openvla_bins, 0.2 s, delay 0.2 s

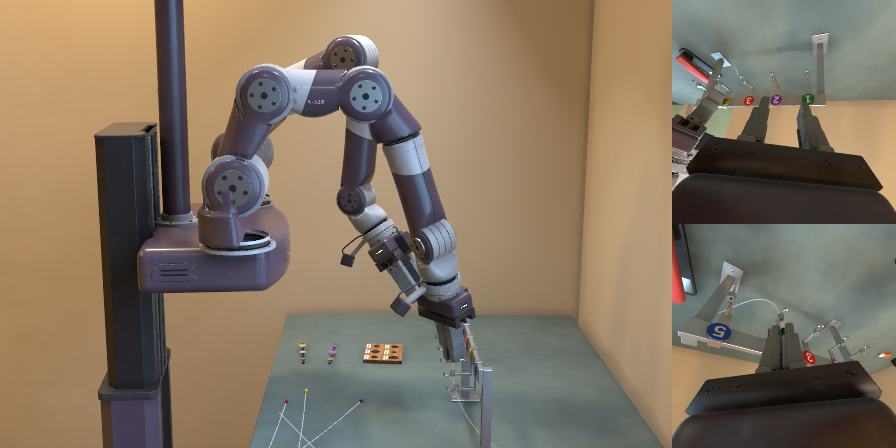R 211 229 1689, 20 91 37, -62 -17 76, 6. L 164 134 1858, 55 83 -8, 42 -19 89, 40. Camera 1556, 0 -98 -21

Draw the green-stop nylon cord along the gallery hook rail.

128 131 128 128 128 128 0 128 128 128 128 128 128 109
